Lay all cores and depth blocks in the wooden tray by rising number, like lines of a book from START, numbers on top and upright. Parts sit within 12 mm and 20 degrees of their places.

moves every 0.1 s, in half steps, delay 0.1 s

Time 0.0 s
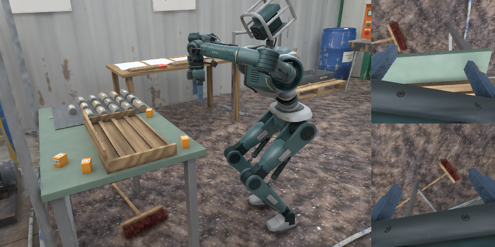C521 R510587660499600500515500401110e538544730 L508588550500600500516500401110e572545512

hold
B503502505
B512506517
B524511534
B534517549
B542522561
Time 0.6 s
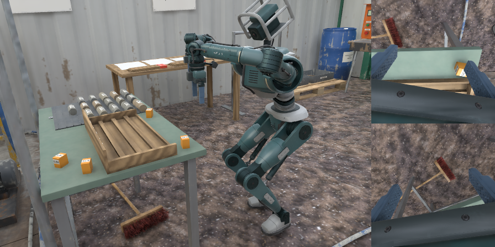C521 R502587649499600499522500403110e528544723 L508588539499600500523500403110e574545507

B546524567
B546524567
B543523563
B537520556
B529515543
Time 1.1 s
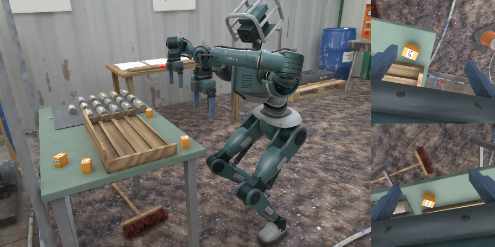C521 R480587603499600500545500411110e489544682 L512588498499600500546501411110e584545483

B518509527
B508503512
B507500511
B516500523
B529502540
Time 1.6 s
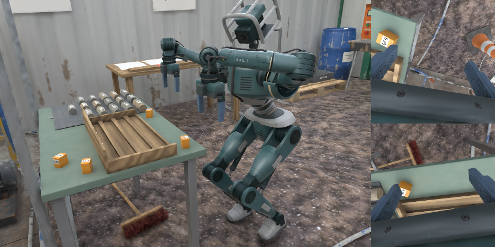C521 R476587587499600499553500415110e475544662 L517588485499600500553500415110e590545475

B540503554
B547504564
B550504568
B549505567
B545504562
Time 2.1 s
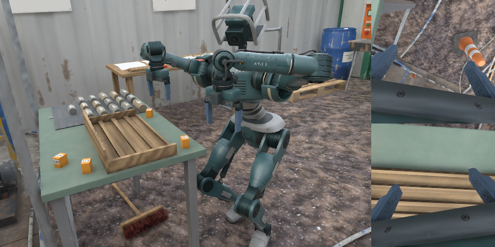C521 R463587548500600499570500429110e449544625 L526588457499600500571500429110e599545465

B538503553
B529502540
B517502524
hold
hold
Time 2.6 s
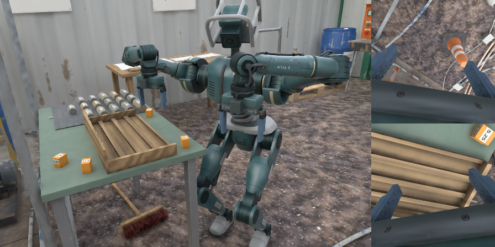C521 R461587519500600500580500440110e432544589 L536588439499600500581501441110e609545458

hold
hold
hold
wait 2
E489500
E464501
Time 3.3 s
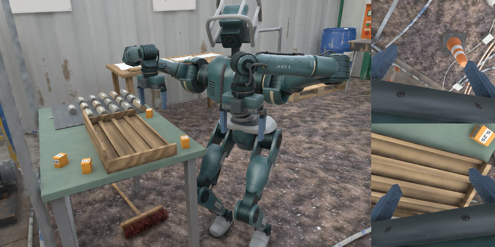C521 R461587520500600499580500440110e432544589 L536588440499600500580500441110e609545458

E431501
E398502
E374502
E364502
E368502
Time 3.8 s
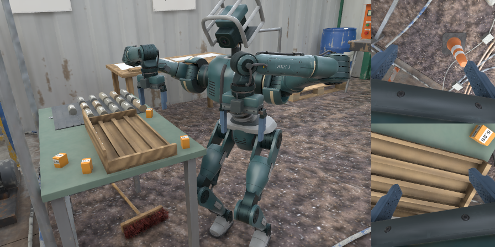C521 R461587520500600499580500440110e432544589 L536588440499600500580500441110e609545458

E387502
E418502
hold
hold
hold
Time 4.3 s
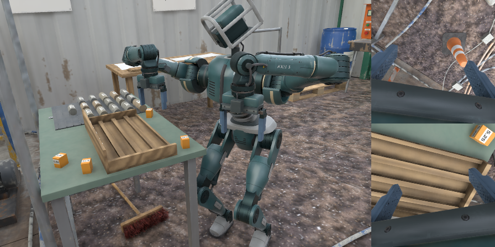C521 R461587520500600499580500440110e432544589 L536588440499600500581500441110e609545458

hold
hold
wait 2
R485506526500510500460
R471510552500520500460
R459514576500528500460
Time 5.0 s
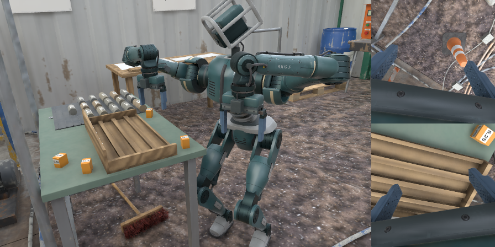C521 R460587522500600499578500438108e432545591 L536588440499600500581500441110e609545458

R455518590500534500465
R455520598500536498500
R459520601502536498500
R465520602502536500500
R471520603502536500500
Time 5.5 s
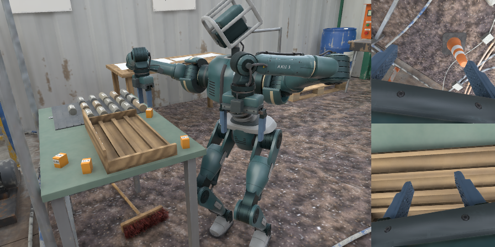C521 R448592546500600499556499417064e431556618 L536588440499600500580500441110e609545458

R477518604502536500500
R481518600502536500500
R487516587502530500500
R492512572502524500500
R496510560502522500500
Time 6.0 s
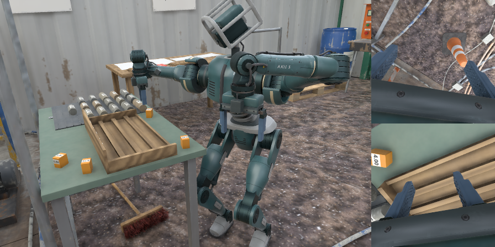C521 R442597573500600499526499403064e441572643 L536588440499600500580500441110e609545458

R496512570500524500500e552532555
R499516591500530500500e579524574
R502516600502534500500e594512579
R507516590502530500500e596508569
R507512566502522500500e574502545
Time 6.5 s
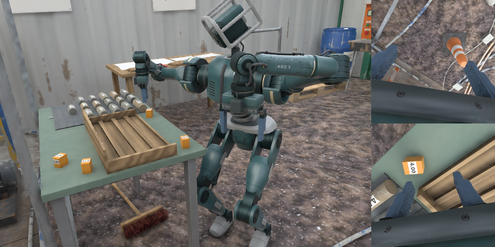C521 R441601595500600499500499400064e458579660 L536588440499600500580500441110e609545458

R503506531
hold
hold
hold
R502524498500502498500e516484511
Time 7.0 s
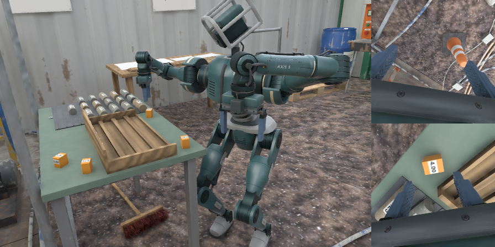C521 R442603603500600500491500400064e468580666 L536588440499600500581500441110e609545458

R505550497498506498500e534468518
R504566499e537464518
R502570498500502500500e530464517
R502562500e519474509
R500544500e511484506
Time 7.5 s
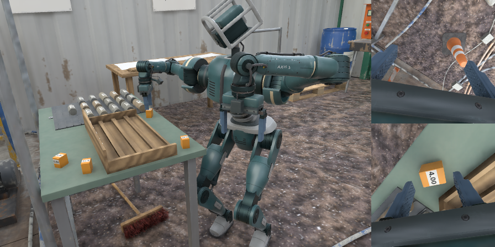C521 R443616603501600500488500401064e475573670 L536588440500600500581500441110e609545458

R500524500e504498503
Re500504500
hold
R500500500500500502460
R500498500500500502460
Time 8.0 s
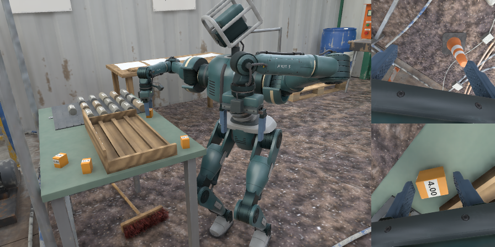C521 R443622603501600500488500401064e476571670 L536588440499600500580500441110e609544458

R500498500500500500460
R500500500500500498460
R500500500500500500460
R500500500500500500490
R500496500500500500490
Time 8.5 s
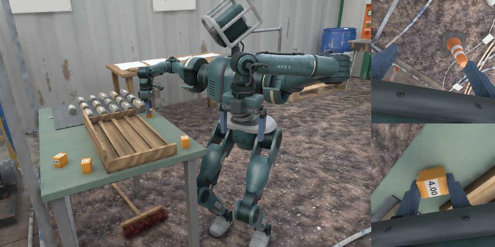C521 R443622603500600500488500401041e476571670 L536588440499600500581500441110e609544458

R500472500500500500490
R498444498
R498424486500504500500e472486487 Le500500502
R495422467500508500500e455462478
R495450434500514502500e426464459
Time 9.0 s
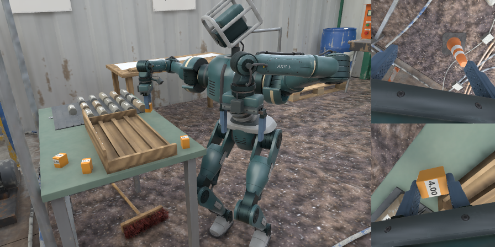C521 R443611602500600500487500401041e474570669 L536588440499600500580500441110e609544458

R492482405500520502500e398486440
R490500391497524504500
R488502390497524504500
R490500391497524504500
R490500391497524504500
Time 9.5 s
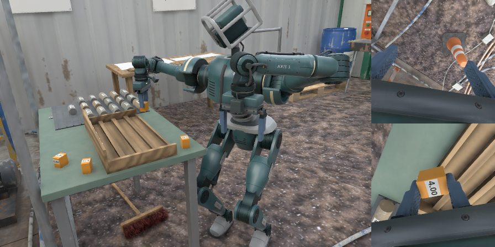C521 R440605578498600499469498405041e448567651 L536588440500600500581500441110e609544458

R490500391495524503500
R490500391495524503500e442522385
R490500391497522506500
R490500391497522506500
R490502391495524503500e479502395
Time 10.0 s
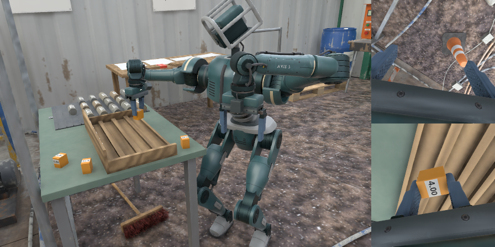C521 R438605548495600497449495414041e430575620 L536588440500600500580500441110e609544458

R490500391495524503500e488484403 Le500502498
R490500391495522503500e494474406
R490500393495522503500e501474409 Le500506500
R490498393493524503500e507482408
R488500390493524503500e516488405
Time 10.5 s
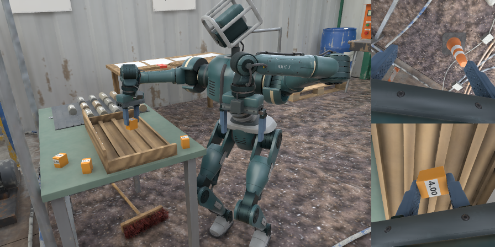C521 R435605518492600496432492428041e427571592 L536588440499600500581500441110e609544458

R488502390495522503500e522492402
R488500390495522503500e531494402
R490498391493524503500e538490407
R490500393493522503500e544488408 Le500498500
R488500401493520503500
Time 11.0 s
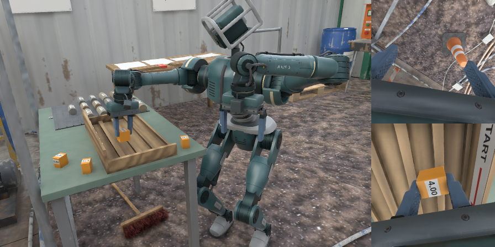C521 R433605489489599495417488445041e434568565 L536588440499600500581500441110e609545458

R490500417493518503500
R492502450
hold
hold
hold
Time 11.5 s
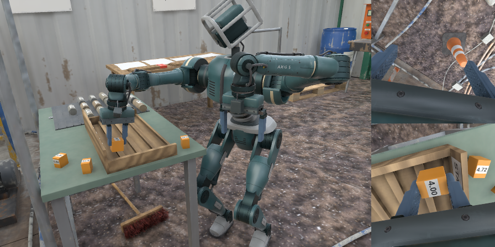C521 R431605472486599493412485456041e444566549 L536588440500600500581500441110e609545458

hold
hold
R496508499
R492518499
R488536496
R489550494
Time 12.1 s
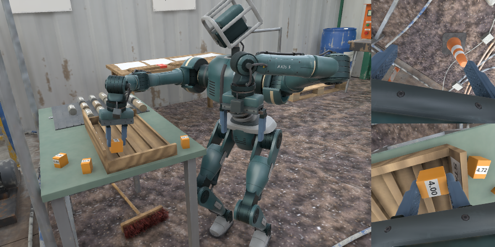C521 R430607472486599493412485456041e444567549 L536588440499600500581500441110e609545458

R493548493
R499536494
R505522497
R509514497
R505512497
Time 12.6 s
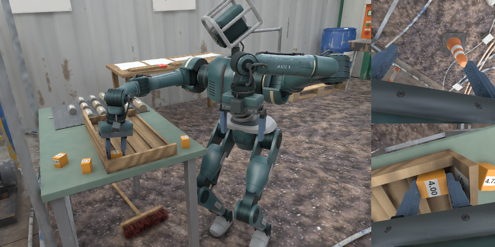C521 R429617470486599493412485456041e444572549 L536588440499600500580500441110e609545458

R500514498500502500510
R500510500500502500506
R500506500
hold
R500496500
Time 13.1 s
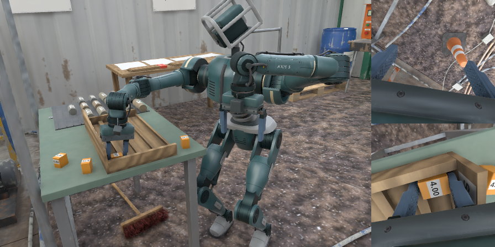C521 R430620470486599493411484457047e444573548 L536588440499600500581500441110e609545458

R504470503
R508438503
R509410506
R510404516502498500517
R496430548
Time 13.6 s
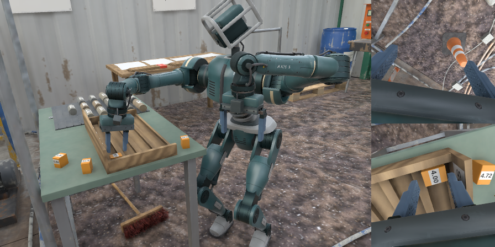C521 R431608470486599493411484457047e444567548 L536588440499600500581500441110e609545458

R480468584500498500500
R470492605500498498500
R469498610500496498500
R470502608
R469502610502496500500
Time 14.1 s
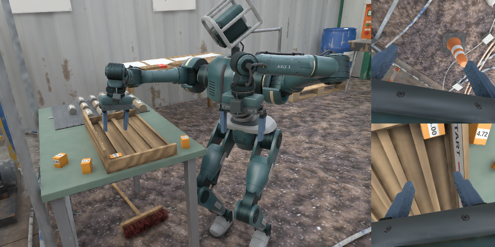C521 R426598491486599492413484454064e433565568 L536588440499600500580500441110e609545458

R470502608502496498500
R470502608
R468502608502498498500
R470502608500496500500
R470500608500496500500
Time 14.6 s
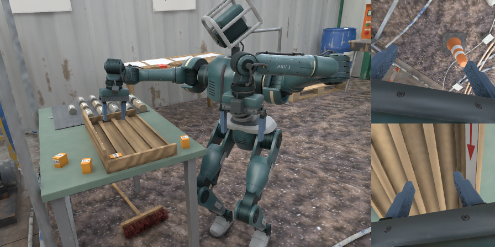C521 R418598521487599493414485452064e426568596 L536588440499600500581500441110e609545458

R470500606502496498500
R470500606502496498500
R470500606
R470500606500498500500
R470500606500496500500
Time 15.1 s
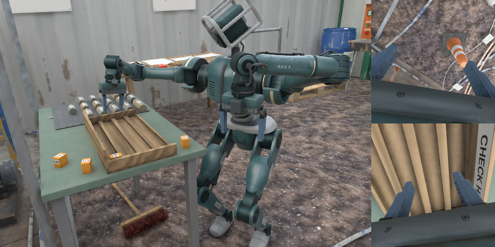C521 R410598550487599492416485449064e431570624 L536588440499600500581500441110e609545458

R470500606502496498500
R470500605
R468500606500498500500
R468500608500496500500
R470500606e542504552
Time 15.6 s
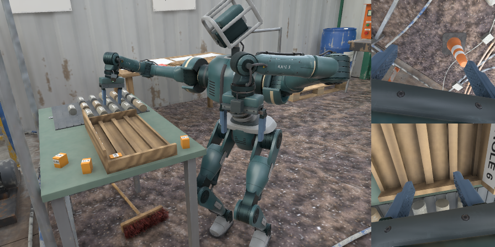C521 R401598579488599492417485446064e443570645 L536588440499600500581500441110e609545458

R470500605500496500500e539508543
R468500606500496500500
R468500608
R470500606502498500500
R470500606502496500500
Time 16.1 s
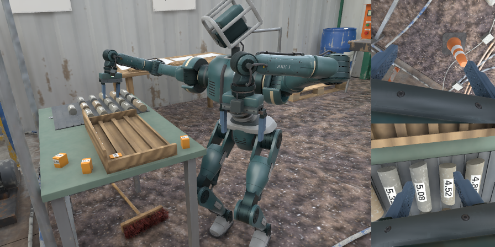C521 R393598608488599491419485443064e454571657 L536588440499600500581500441110e609545458

R470500606500496500500
R468498604500496500500e509502508
R468498606e506506503
R468500604502496500500
R471500599
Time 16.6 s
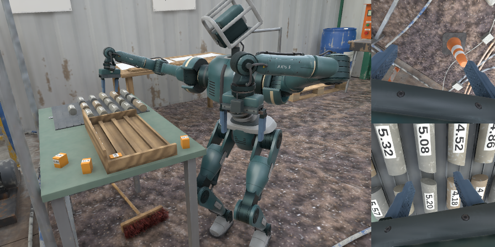C521 R384598637489599491421486441064e458571660 L536588440499600500581500441110e609545458

R476500581502498500500
R486500546
R494500513
hold
hold
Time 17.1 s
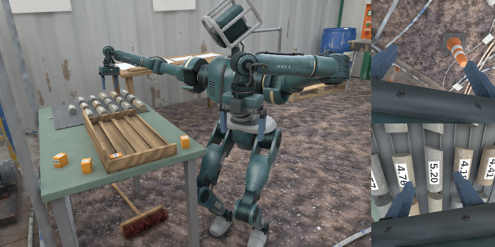C521 R380598654489599492422486439064e456570659 L536588440499600500581500441110e609545458

R500500500
B500496495
B502489488
B504481480
B506475474
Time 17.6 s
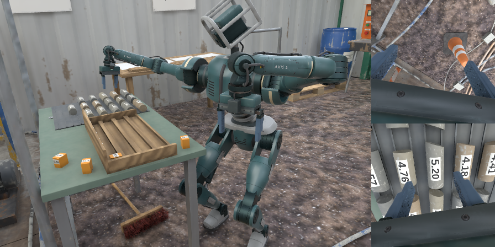C521 R379598658489599492421486441064e456570662 L533588441499600500580501439110e605545458

B507470469
B507468467
B507468466
B506470468
B505475473
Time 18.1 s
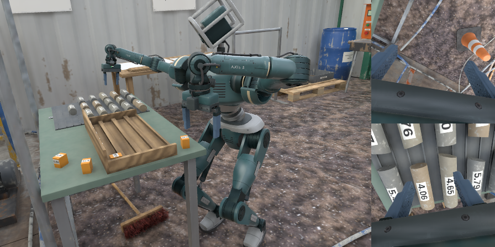C521 R375598685488599493414486450064e452570680 L503588452500600500572500431110e577545460

B504481479
B503488487
B502495495
hold
hold
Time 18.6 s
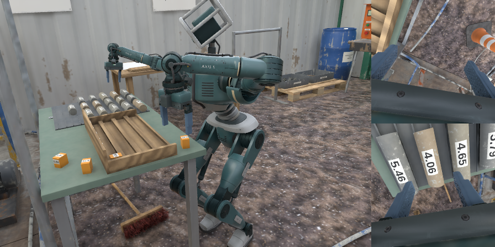C521 R375599701488599494411486456064e451570690 L486588460500600500567500426110e561545463

hold
hold
hold
hold
R502530496
R502562492
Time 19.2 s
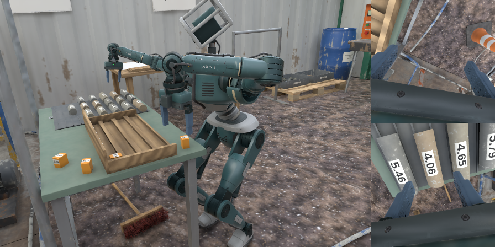C521 R375598700488599494411486456064e451570690 L486588460499600500567500426110e561545463

R500582492
R496586492
R494576494498500500500e506514504
R496556496e500514500 Le500504498
R498530498
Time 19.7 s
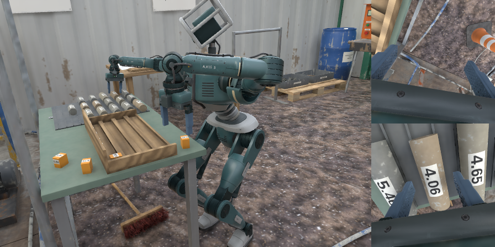C521 R374618698488599494411486456064e455572692 L486588460499600500567500426110e561545463

hold
hold
R500498500500500500460
R500498502500500500460
R500500502500500500460
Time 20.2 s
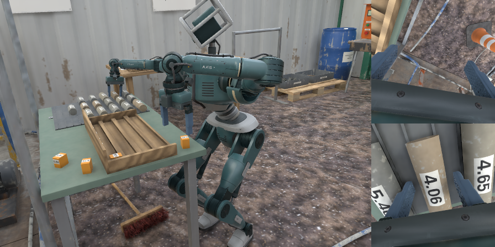C521 R374622698487599494411486456063e455573692 L486588460499600500567500426110e561545463

R500500500500500500460
R500500498500500500460
R500500500500500500490
R500496500500500500490
R502470502500500500490
